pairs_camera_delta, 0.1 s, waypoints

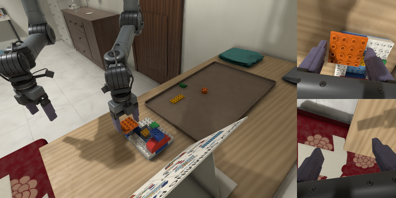R -409 56 667, 7 79 61, 91 20 -36, 94. L -83 95 678, 8 79 61, 77 -44 47, 73. Base. Camera 560, -7 -79 -61

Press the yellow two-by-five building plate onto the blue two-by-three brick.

R: position x=+0 y=+0 z=+0 rotation rx=+0.0 ry=-0.1 rz=-0.4 | L: position x=+1 y=-18 z=-12 rotation rx=+0.2 ry=-0.4 rz=-0.3 | base forward=+0 left=+0 turn_left=+0.0
